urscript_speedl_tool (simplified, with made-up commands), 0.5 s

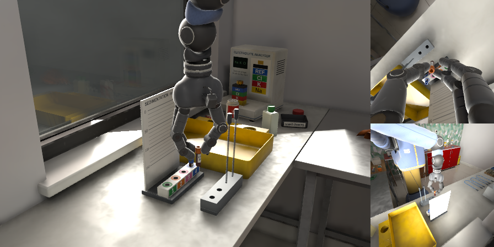R 30 341 750, 2 100 6, -96 4 -27, 12, tips 0 -16 177, 15 25 178, -15 12 178. Camera 500, 0 35 94, 100 1 0

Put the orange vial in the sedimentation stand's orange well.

speedl(in_tool([-0.109, 0.059, 0.034, -0.04, -0.03, -0.71]), a=5)
rq_move(255)
set_thumb([0.000, 0.000, 0.000])
set_index([0.000, 0.000, 0.000])
set_middle([0.000, 0.000, 0.000])
